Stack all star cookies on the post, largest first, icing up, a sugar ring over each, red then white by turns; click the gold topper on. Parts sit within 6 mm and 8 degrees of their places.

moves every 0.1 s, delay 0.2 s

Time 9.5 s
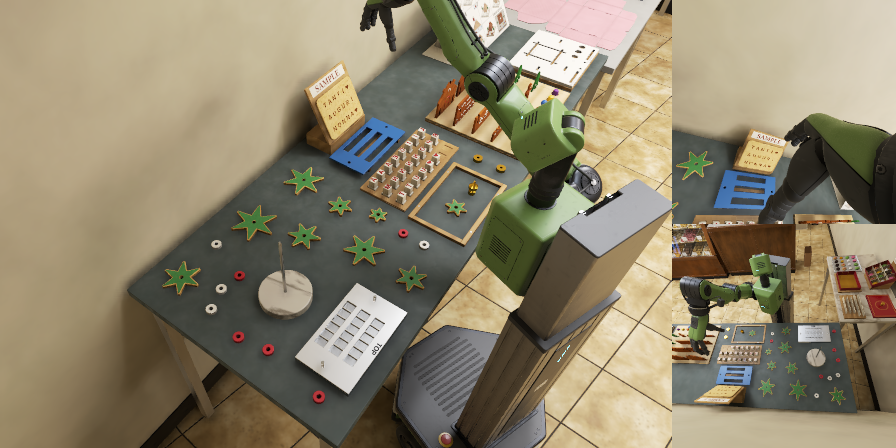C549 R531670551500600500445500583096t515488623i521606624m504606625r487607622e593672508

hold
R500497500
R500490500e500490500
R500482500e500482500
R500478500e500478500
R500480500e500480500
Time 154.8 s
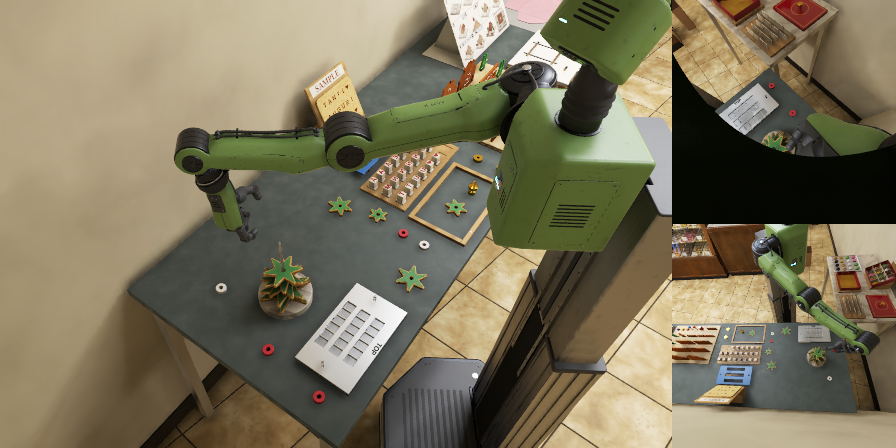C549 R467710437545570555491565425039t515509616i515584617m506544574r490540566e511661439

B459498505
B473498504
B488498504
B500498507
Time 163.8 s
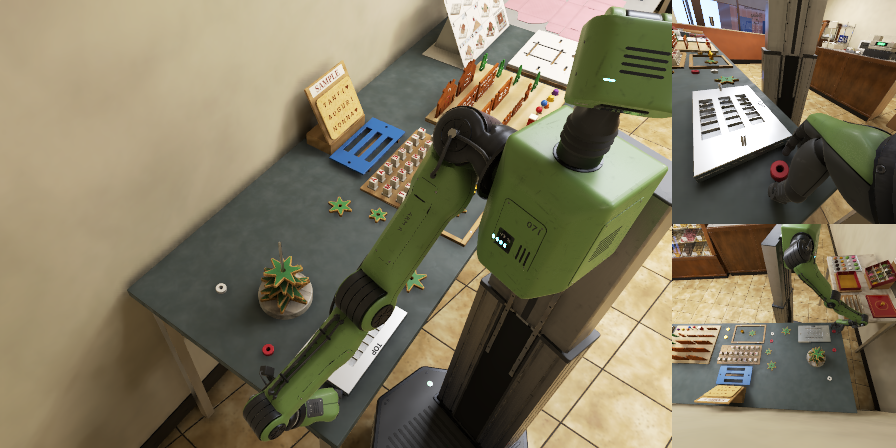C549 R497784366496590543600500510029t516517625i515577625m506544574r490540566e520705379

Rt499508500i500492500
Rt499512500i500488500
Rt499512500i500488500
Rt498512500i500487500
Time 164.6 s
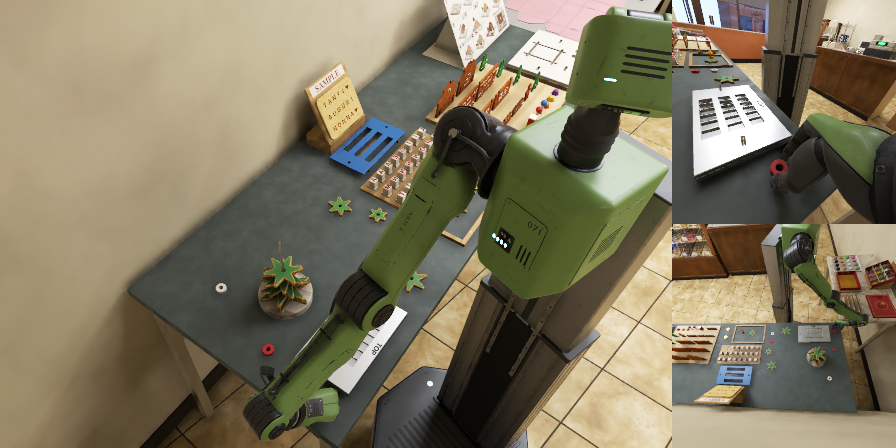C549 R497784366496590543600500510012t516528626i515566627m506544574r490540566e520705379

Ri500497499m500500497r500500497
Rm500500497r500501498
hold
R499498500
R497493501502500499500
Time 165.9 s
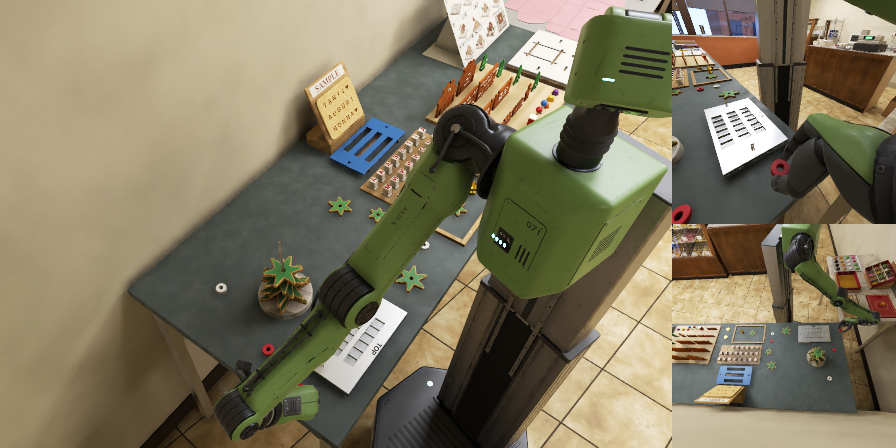C549 R487768362496587550600503503013t515527624i515565625m507544568r490541561e512697376

R501510515498496495500
R497509510497497498500
R496504502497498500500
hold
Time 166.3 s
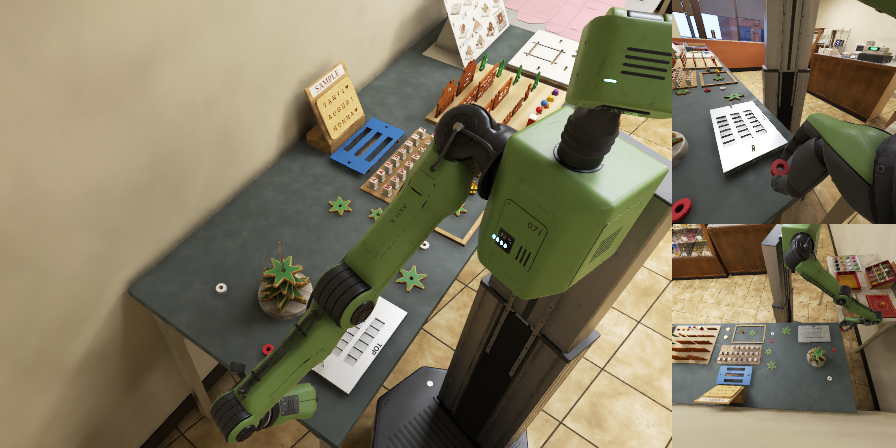C549 R486767363498588547600498509013t515527624i515565625m507544568r490541561e510693374

hold
hold
hold
B497500496
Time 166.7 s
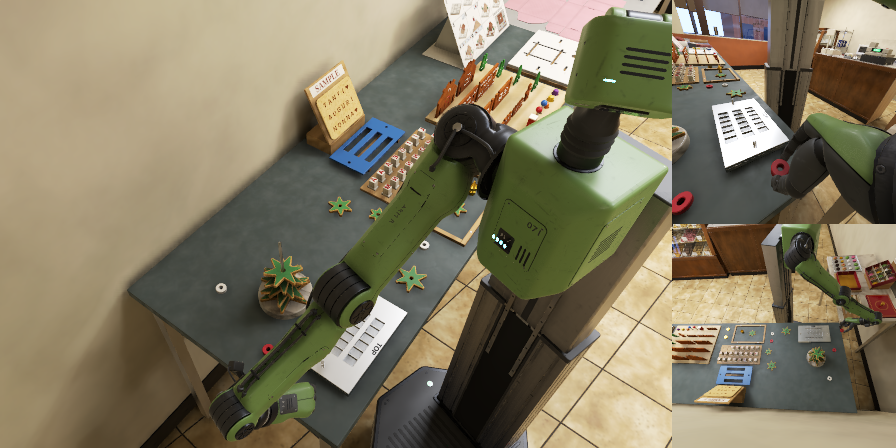C549 R486768362497589546599498510013t515527624i515565625m507544568r490541561e510693375

Rt501504499 B489500485
B478501468
R502499503 B467502450
B458503438
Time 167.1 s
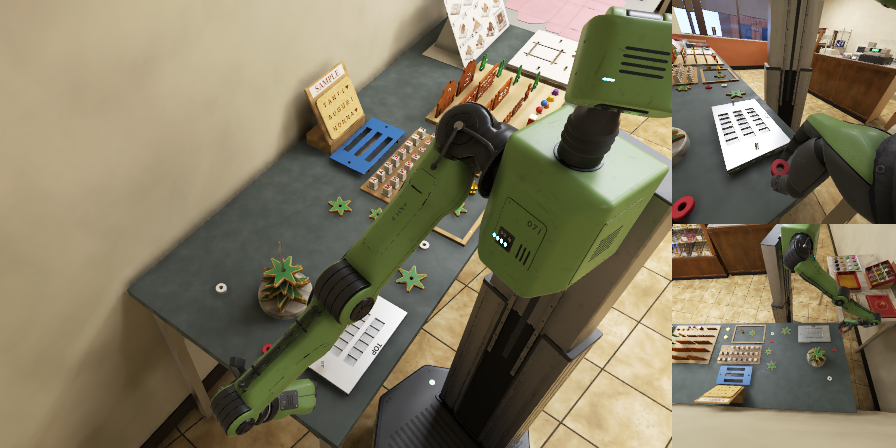C549 R487768366498589546600498508012t516527624i515565625m507544568r490541561e511693377

R502499504 B452503431
R502499502 B450504429
B451504430
B455503437
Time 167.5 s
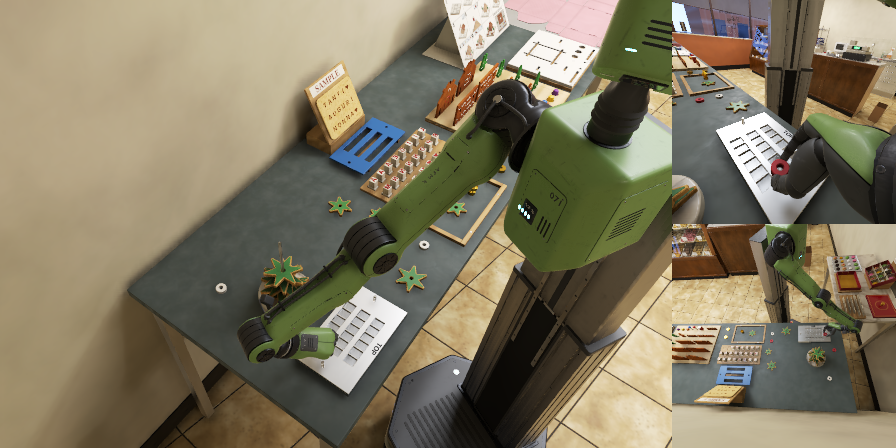C549 R500768398507589545599498490012t516527624i515566625m507544568r490541561e523693401

B463502448
R499501498 B473502461
R497501497 B484501477
hold
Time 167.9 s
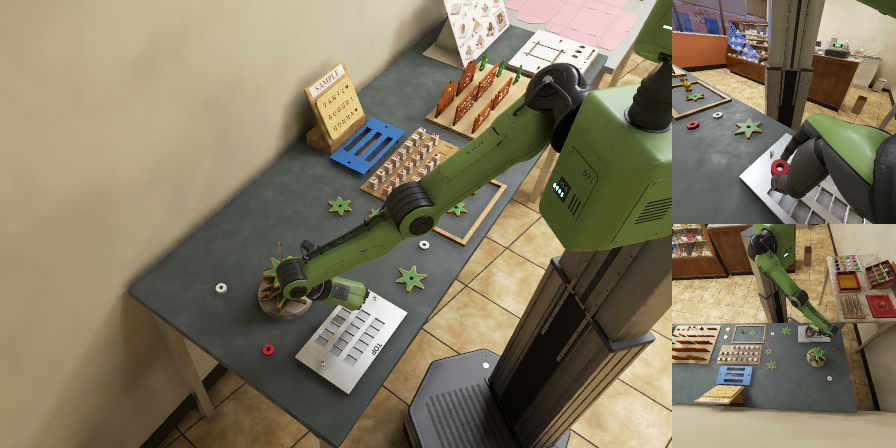C549 R518768426514589543596498472012t516527624i515566625m507544568r490541561e543695426

R497501497
hold
hold
hold
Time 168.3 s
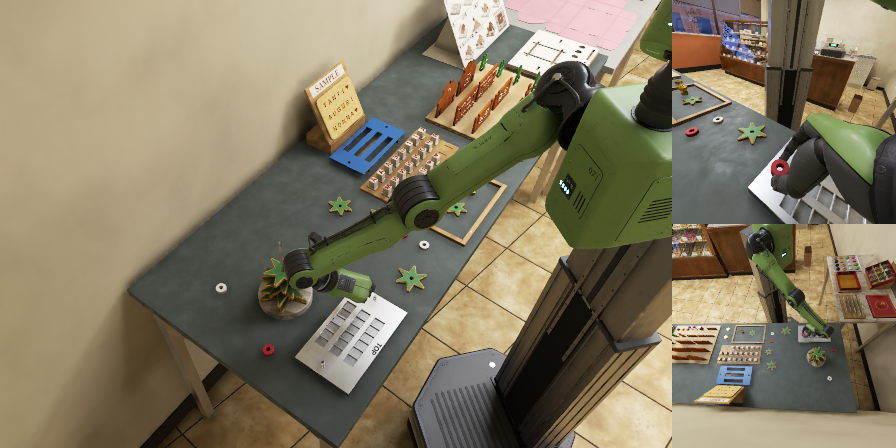C549 R520768429516589543595498470012t516527624i515566625m507544568r490541561e547694430

R500499501501502501500
R497500501503503503500
R495500501504506505500
R494500503506508506500
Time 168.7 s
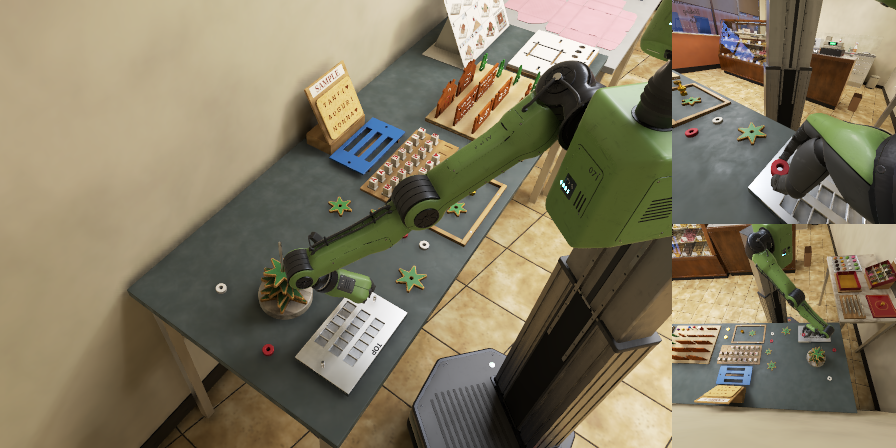C549 R520768429515589544595500468012t516527624i515566625m507544568r490541561e547693430

R494499504508511508500
R492498504509513509500
R493499504509513509500
R492498504508514510500
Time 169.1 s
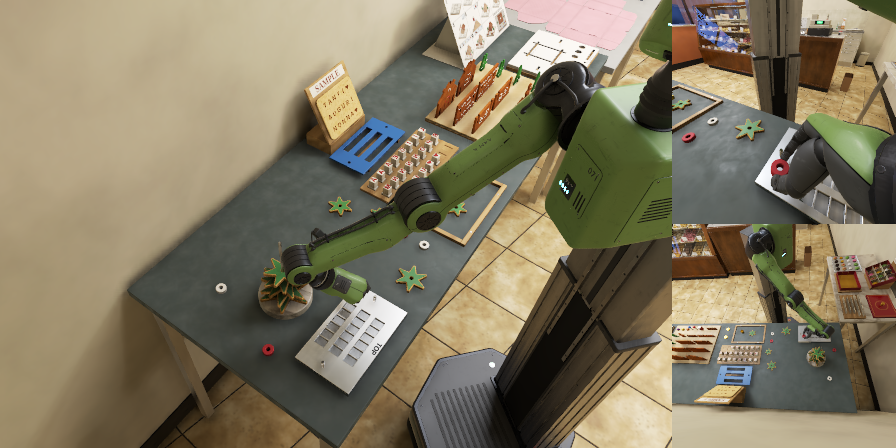C549 R517768430512585551589513456012t516527624i515566625m507544568r490541561e549696431

R493498503508514510500
R493497503508514509500
R493497504507514509500
R494497504507514509500
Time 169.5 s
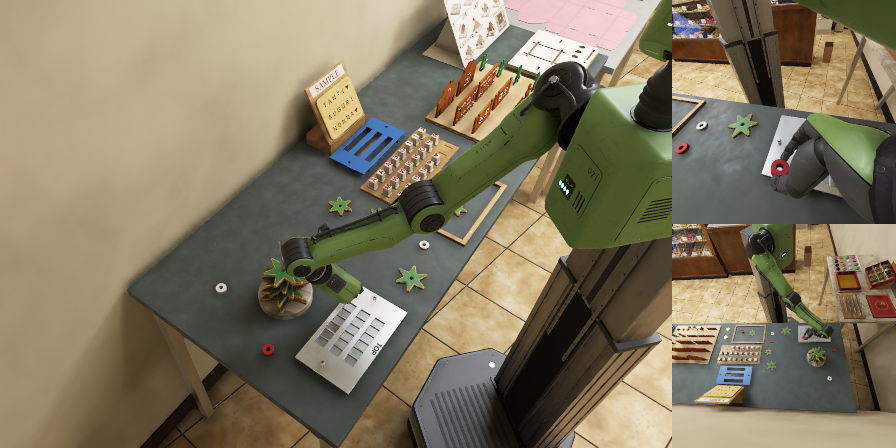C549 R514767432512580558575531442012t516527624i515566625m507544568r490541561e552700433

R495497503507515509500
R494496503507515509500
R495496503506515509500
R495496503506515509500
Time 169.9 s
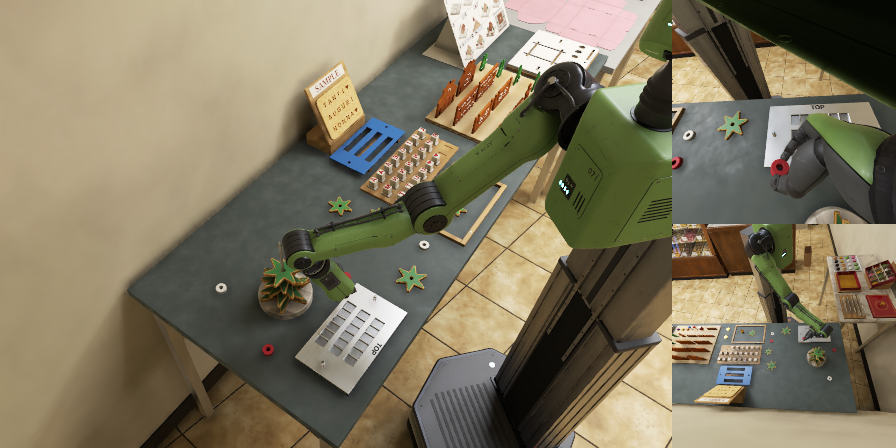C549 R511765434515576564556547431012t516527624i515566625m507544568r490541561e554703435

R495495503505516509500
R496495503505516509500
R496495502505516509500
R496495502504516509500
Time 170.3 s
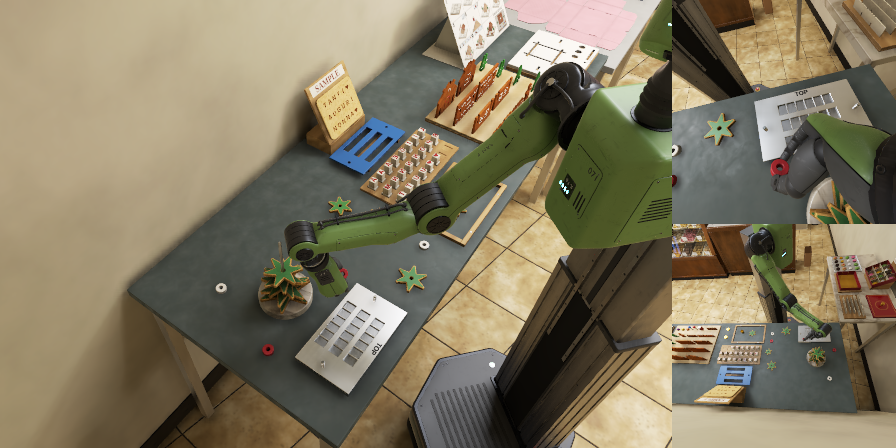C549 R509763435520572566531559426012t516527624i515566625m507544568r490541561e557705437

R496494502504516509500
R496494502503516509500
R497494502503516509500
R497494502503516508500
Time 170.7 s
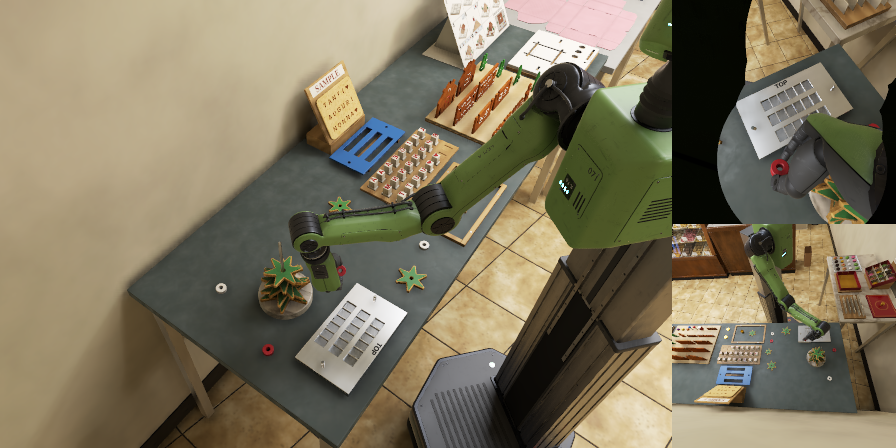C549 R508760436526572565505566425012t516527624i515566625m507544568r490541561e560708439

R497493501502516508500
R497493501502516509500
R497492501501516509500
R497492501501517509500
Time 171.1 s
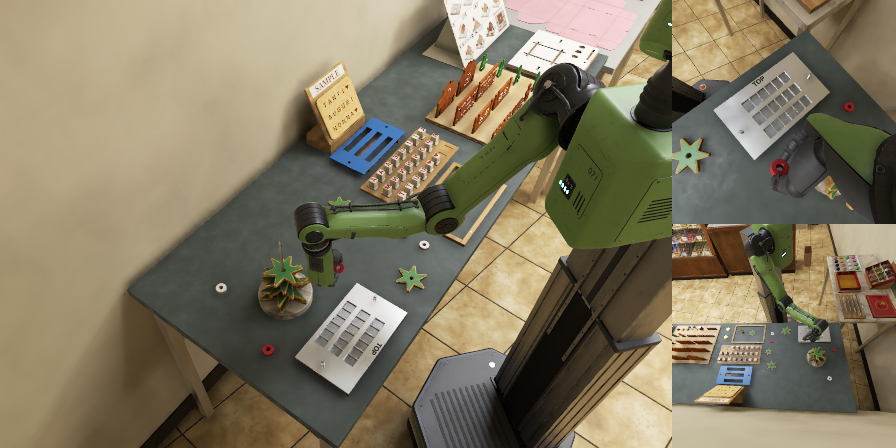C549 R507758436532573560478567429012t516527624i515566625m507544568r490541561e562711441

R497492501500517509500
R497492501500516508500t500503500i501496499
R498492501499516508500
R498491500499517508500
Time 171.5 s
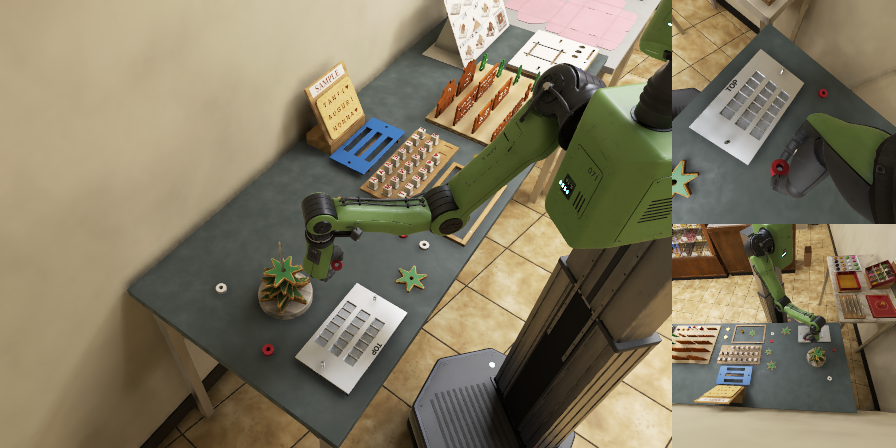C549 R505755436536578552452563439012t516527624i515566625m507544568r490541561e566713443

R498490500498517508500
R497490500498516509500
R498490500498516509500
R499489500497516508500
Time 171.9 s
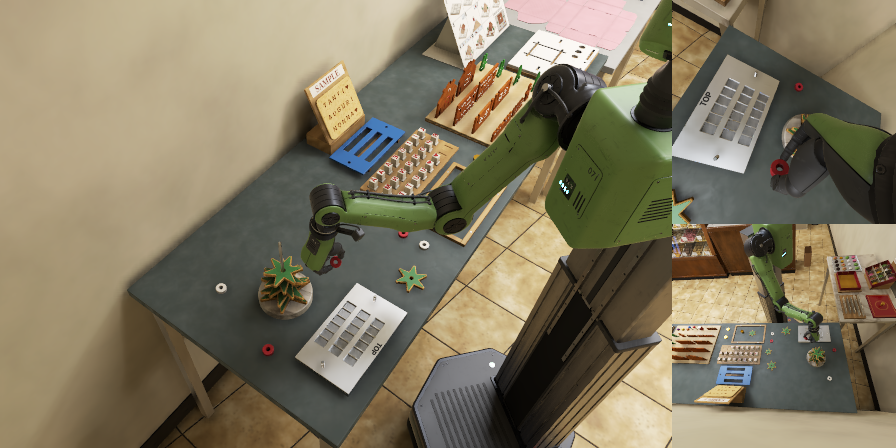C549 R504751436538583541431555452013t516527624i515565625m507544568r490541561e568715445

R498488500497516508500
R498488500496516509500
R498488499495516509500
R498487499495516509500
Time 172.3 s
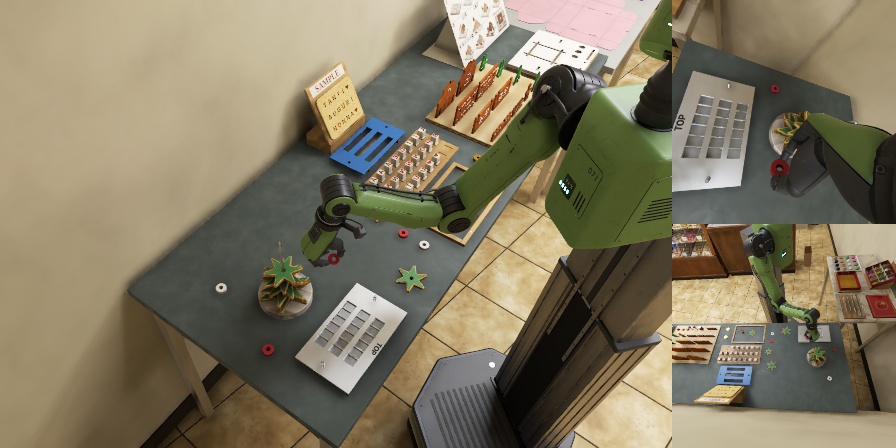C549 R503745435534590526414541471013t516527624i515565625m507544568r490541561e572717448

R499487499495516508500
R499487499494515508500
R498486499494515509500
R499485500493515509500
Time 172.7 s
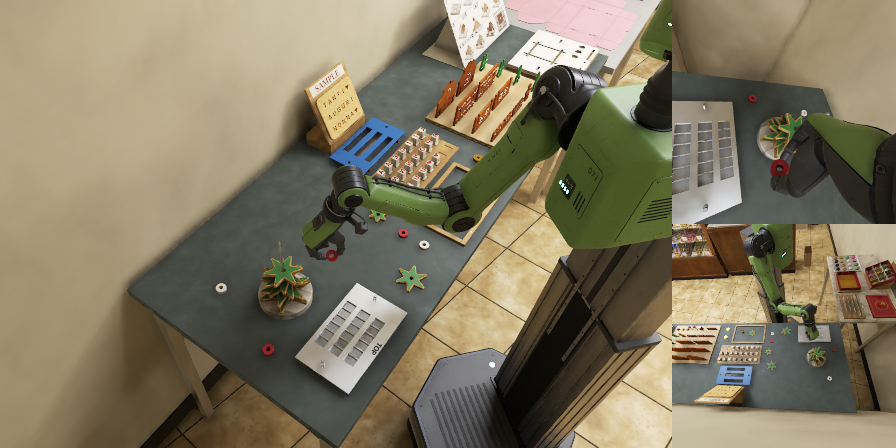C549 R503741434528595512405529487013t516527624i515565625m507544568r490541561e575719450

R499485500493515508500
R499485499492515508500
R498485499491514508500
R498485499492513508500
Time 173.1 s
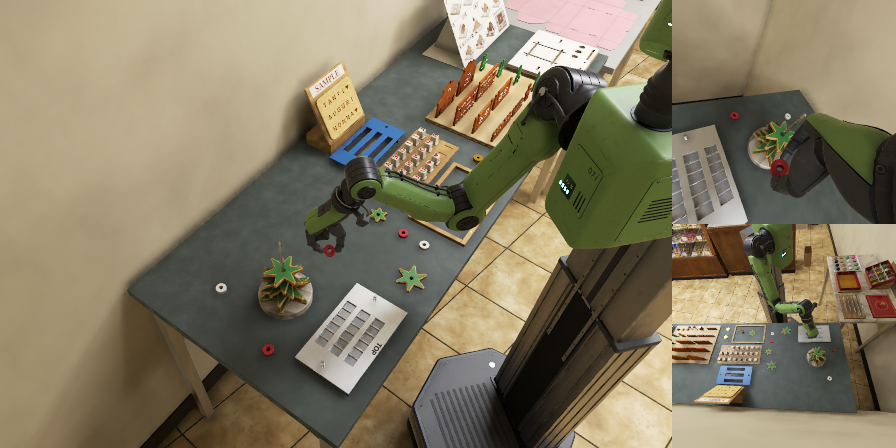C549 R501734433514599495402515509013t516527624i515565625m507544568r490541561e578720452

R499490499495508505500
hold
R500500500
R500500500500500500500
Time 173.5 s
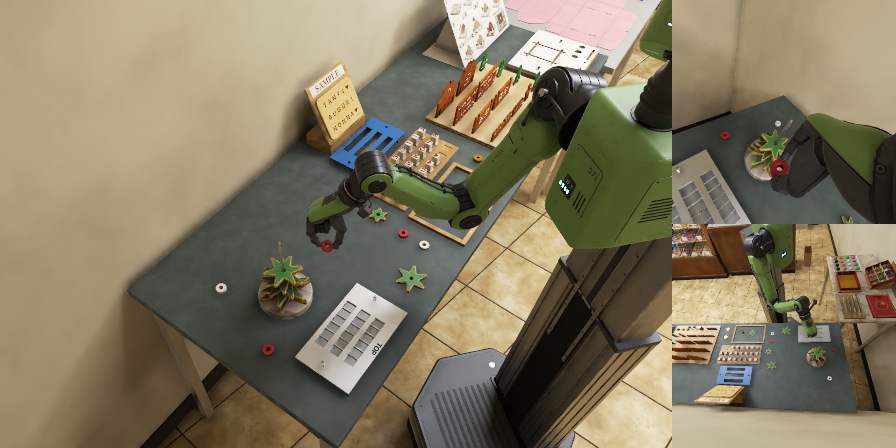C549 R501729433506599485403509521013t516527624i515565625m507544568r490541561e580721454

R500500500
R500499500499501500500
R499493500496506503500
R497487500492511507500
R494485500490513508500
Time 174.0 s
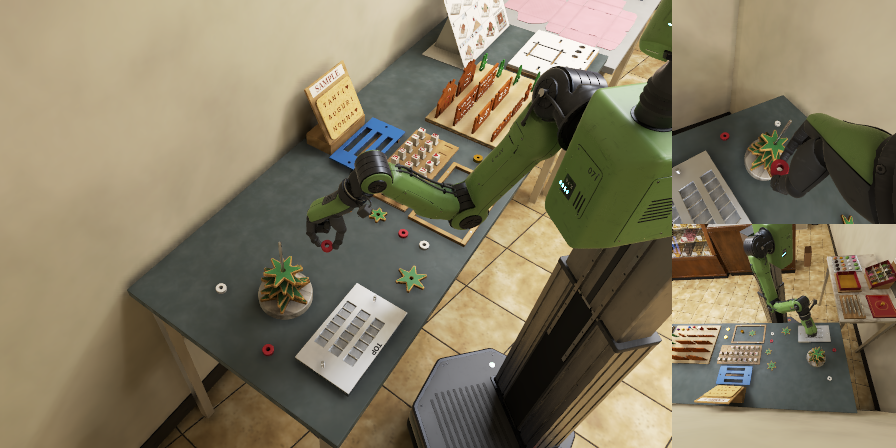C549 R500729433505599484403508522013t516527624i515565625m507544568r490541561e580721454

R491485500490513508500
R484487501489513508500
R477491502490512508500
R468499504493509506500
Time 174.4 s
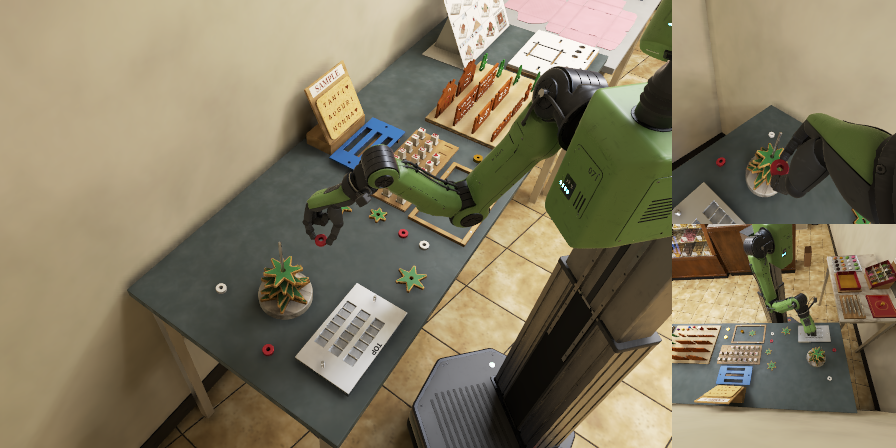C549 R497723432489595470408502540013t516527624i515565625m507544568r490541561e581721456

R462507506496507503500
R466510506498505501500
R474509506
R484506505500501501500
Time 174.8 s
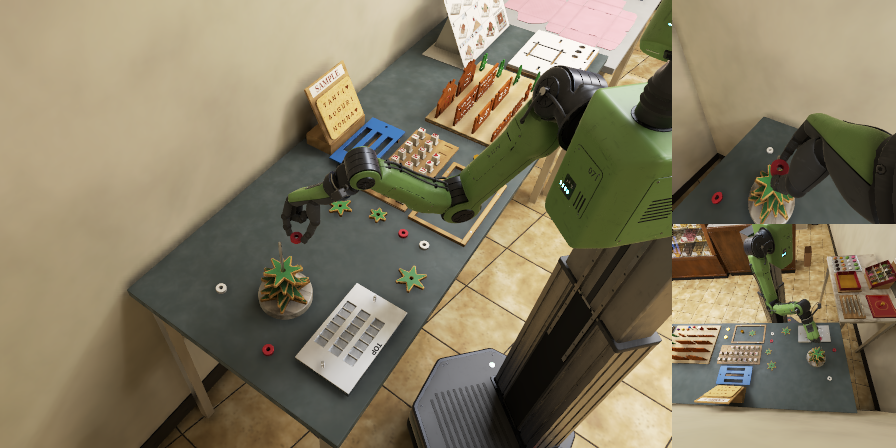C549 R482723433479591463414501551013t516527624i515565625m507544568r490541561e576719457

R491503503500501501500
R496502502
hold
hold
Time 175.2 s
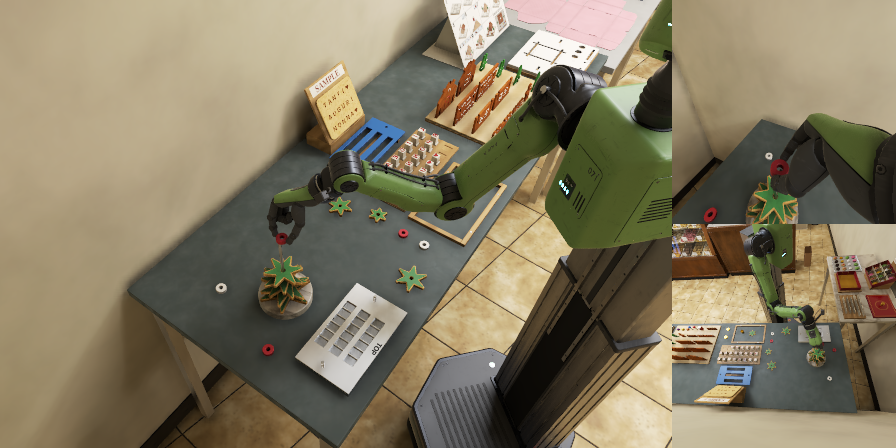C549 R476725435477590463415500553013t516527624i515565625m507544568r490541561e572717457

hold
R498501502
R496503503500501500500t501504499i500497499
R496505502
R498506501
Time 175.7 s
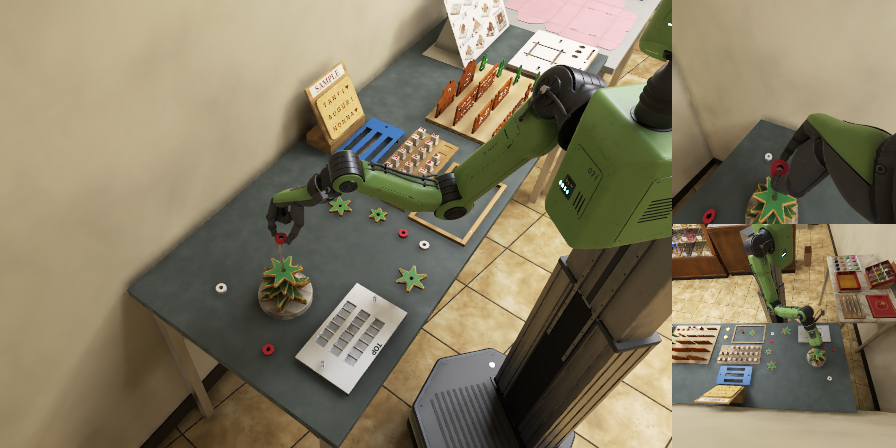C549 R475726435477590464415500553013t516527624i515565625m507544568r490541561e571717457

R500508500
R501509500
R501510500500499500500
R500512500
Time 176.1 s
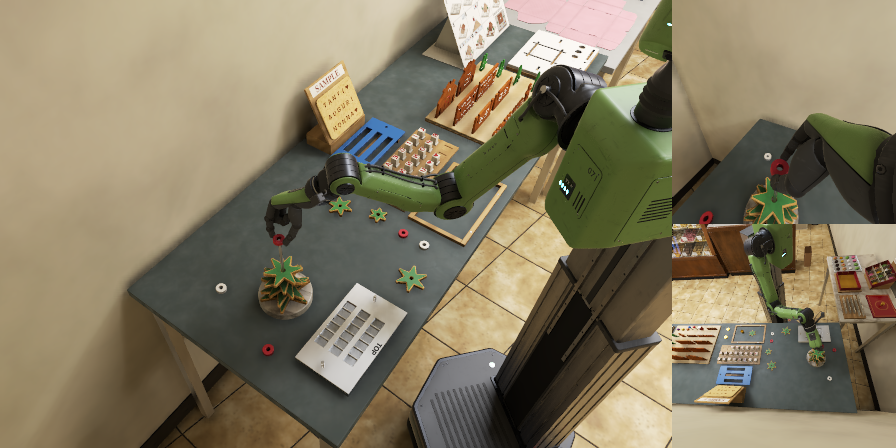C549 R474728436477590464416500553013t517527624i515565625m507544568r490541561e571717458

R500518500
R500524500500499500500
R500530500
R500535500500498500500
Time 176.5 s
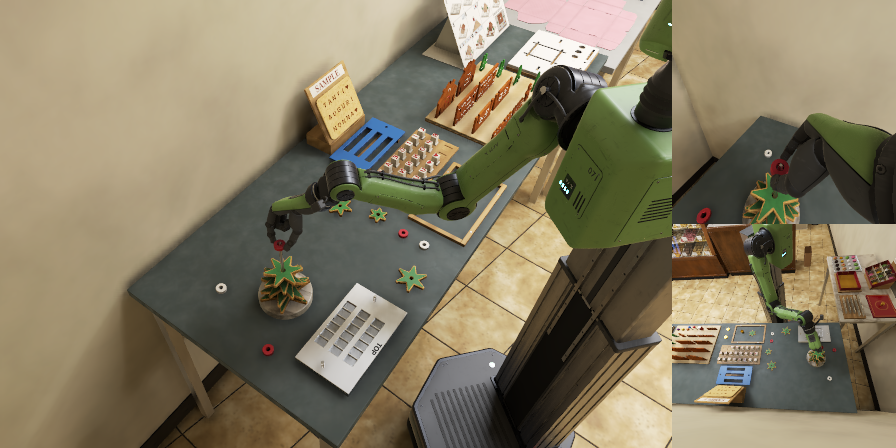C549 R474734436478590464415500553013t517527624i515565625m507544568r490541561e574718458

R500533500
R500527500500499500500
R500520500500499500500
R500514500
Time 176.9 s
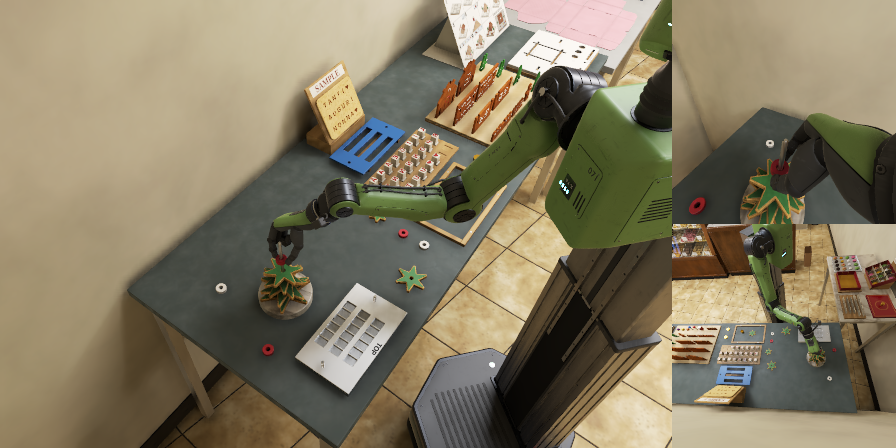C549 R474748436479590463414500551013t517527624i515565625m507544568r490541561e577719457

R500509501
R500505501
hold
R500500500
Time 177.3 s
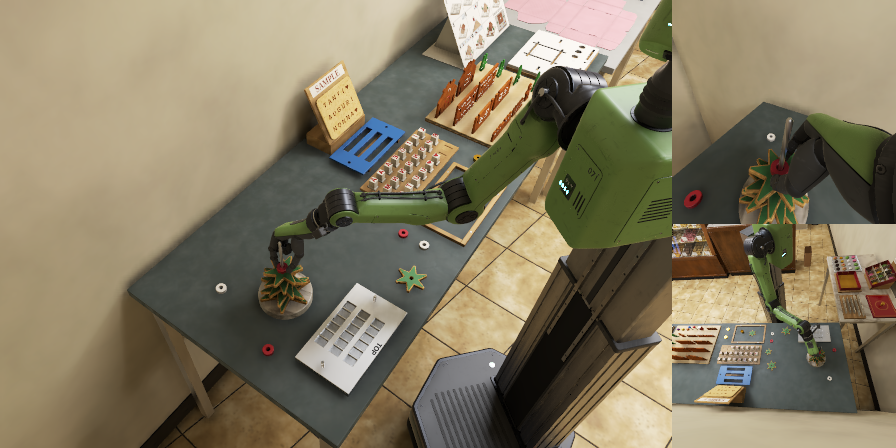C549 R474755436479590463413500550013t517527624i515565625m507544568r490541561e578720457

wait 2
Rt500502500i500499501
Rt499494502i499509503m500500501
Rt499480502i499523502m500500502r500500501
Rt499468500i499531500m500500505r500499503
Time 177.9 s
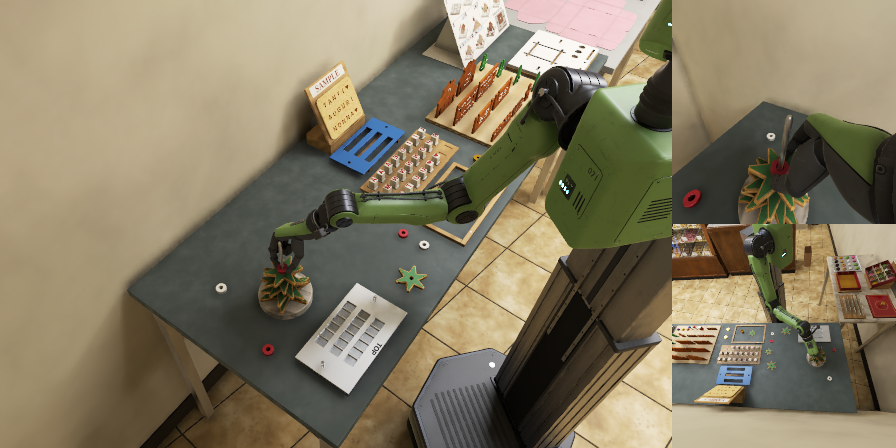C549 R474755436479590463413500550013t517527624i515566625m507544568r490541561e578720457

R500501500t499470498i500526497m499500505r500499505
Ri501518496
Rt499489497i501510497
Ri501506499
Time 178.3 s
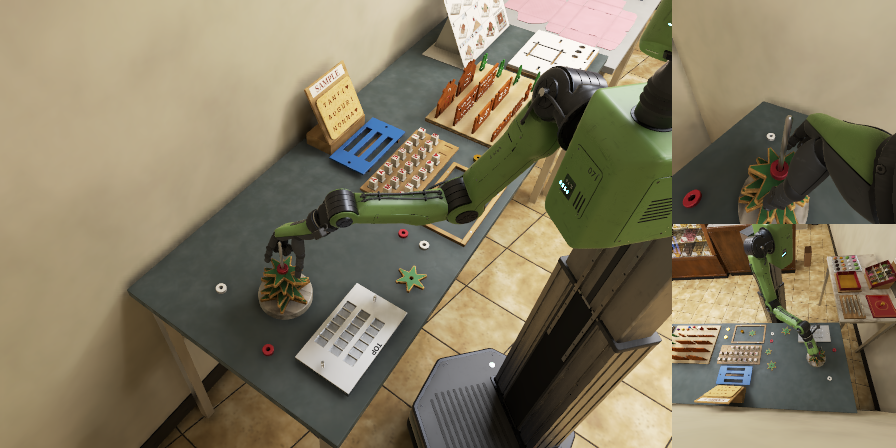C549 R474755436479590463413500550056t515499626i514596626m507544573r490540564e578720457

Rt500497499
hold
hold
hold
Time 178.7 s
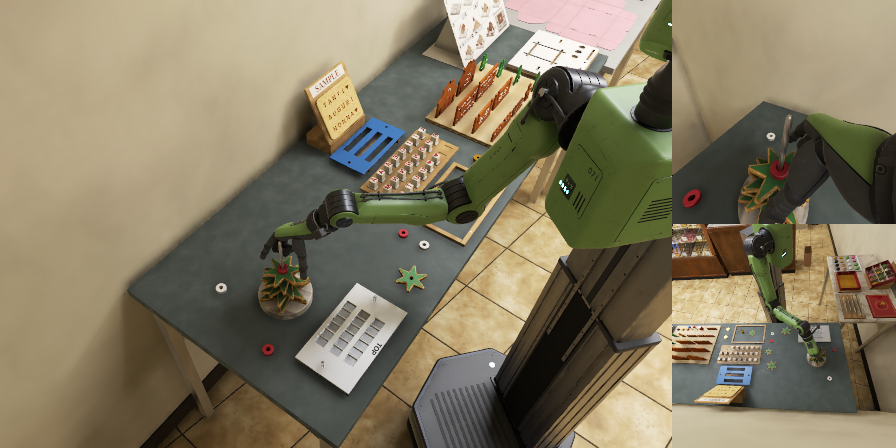C549 R474755436479590463413500550072t515488623i515606623m506544574r490540566e578720457

hold
R502490503500500501500t500508502i500492502
R506482507501501502500t500510502i500490502
R516484517501503502500t500509501i500491501
R528492524501505501500i500494500
R541502523501503501500t500503500i500495500
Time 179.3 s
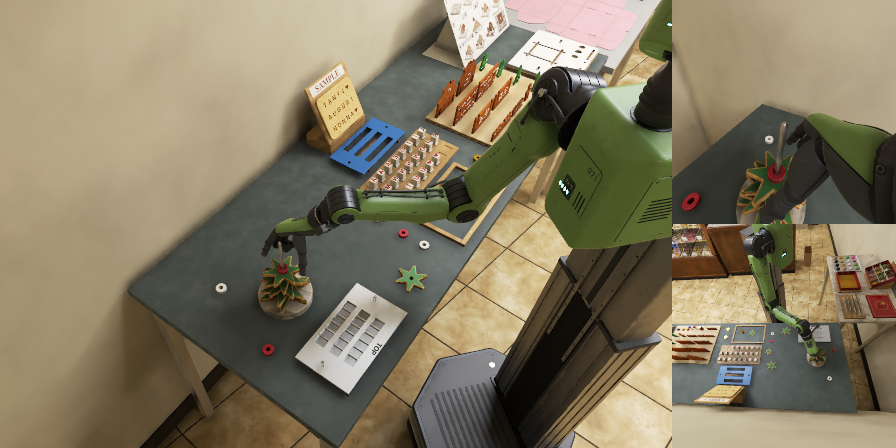C549 R475751437477590464414499551063t515494624i515599625m506544574r490540566e579720459

R549511516501500502500t500504500
R553516510500498502500i500496500
R553517507500497501500t500504500i500496500m501500497r500500498
R552519505500496500500t500501500i500499500m501500500r500501500
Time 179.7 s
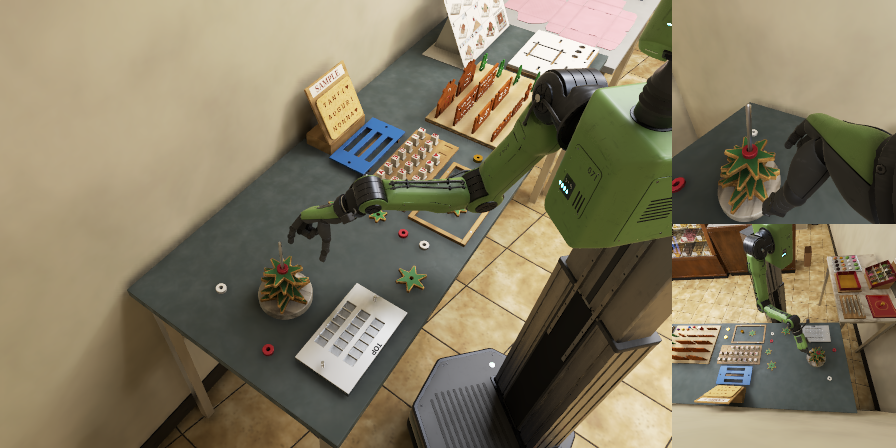C549 R494753447473590466416495554052t515501625i515592625m506544574r490540566e601724473

R551519505500495500500i500501500m500500501r500500501
R552519505499494500500r500500501
R553519504499494500500
R553519504499493499500
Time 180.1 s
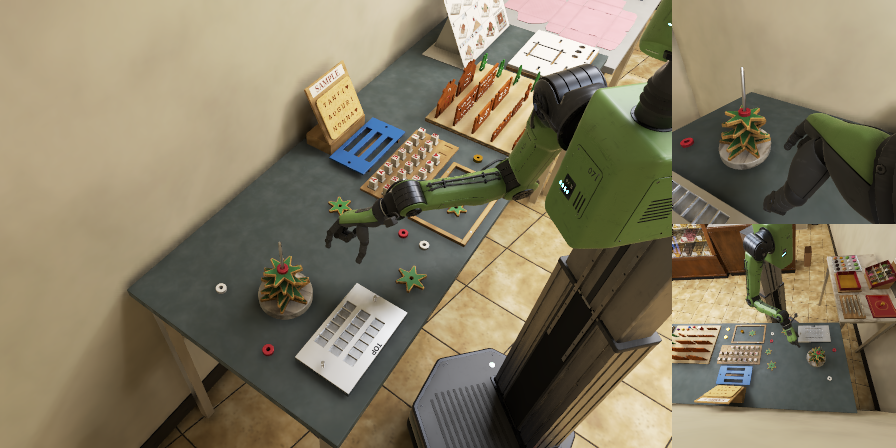C549 R513759450474590465413495549049t515503625i515590625m507544574r490541566e618722480

R552519504500493498500
R550518503500494498500
R547517503499494498500
R541515503499495498500
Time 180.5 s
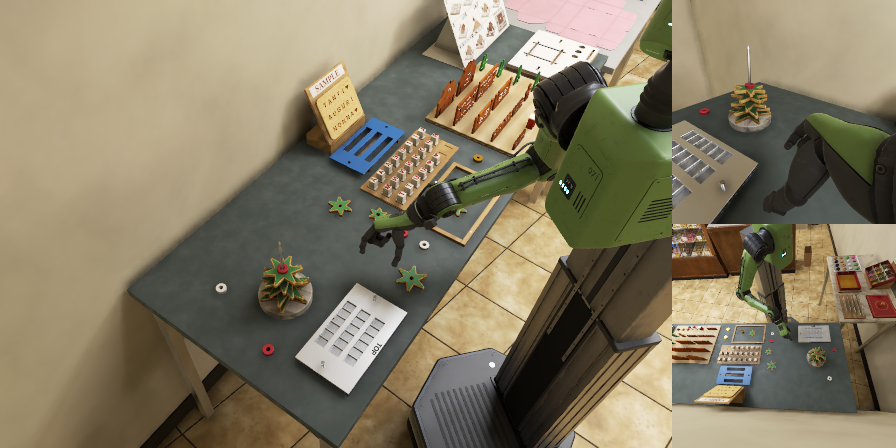C549 R536767452479590462409496541050t515502625i515590625m506544574r490540566e637714488

R534512502500496498500
R525508502500497498500
R517505501
R509503501500499499500
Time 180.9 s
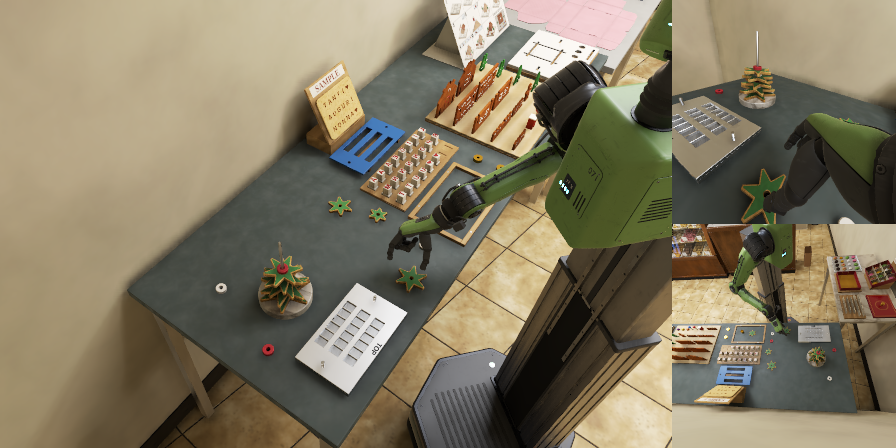C549 R554774454484590460406499534050t515502625i515590625m506544574r490540566e649706492

hold
hold
hold
R498502495500501500500t500502498i500495493
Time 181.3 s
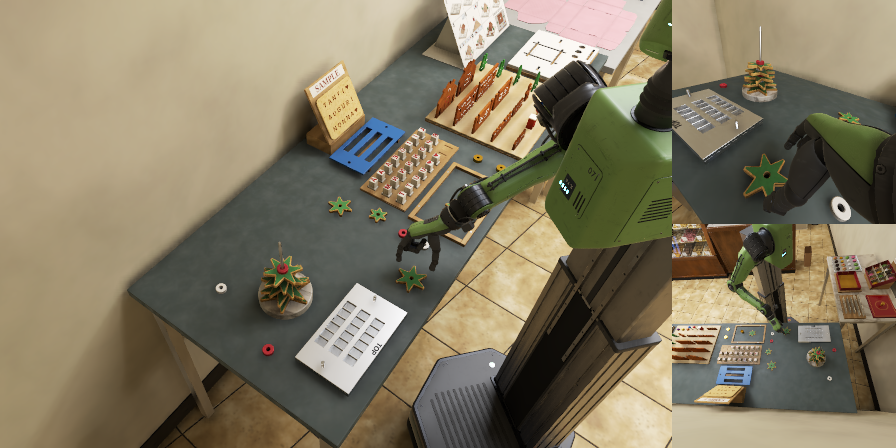C549 R558775454486590460405500532050t515502625i515590625m506544574r490540566e652704493

R496506490t500504496
R495513487500501500500t500505493i500496492
R495517488500501500500t500504493
R497518492500501500500t500503497i500499498
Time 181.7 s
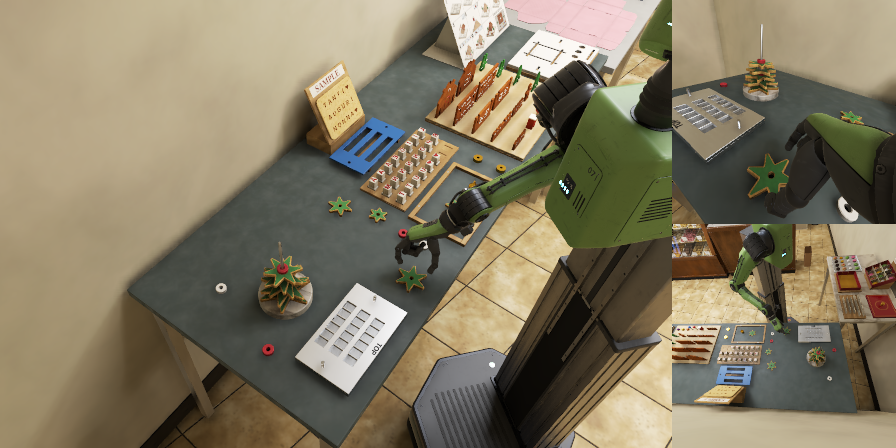C549 R557777452486590460406500533044t515506622i516585619m506544574r490540566e652707489

R499517497t500500499
R500512500t498501499
R500507500t500500498
R500504500
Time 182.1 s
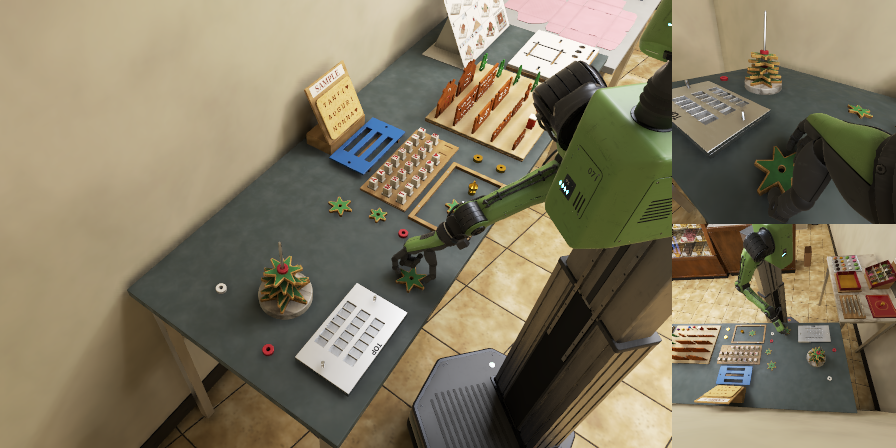C549 R556785449485590460406500534040t515509617i516584616m506544574r490540566e651711481

hold
R500500500
hold
R500501500t500503496i500496494
R499507498t501512491i501489491
R499512496i501489493
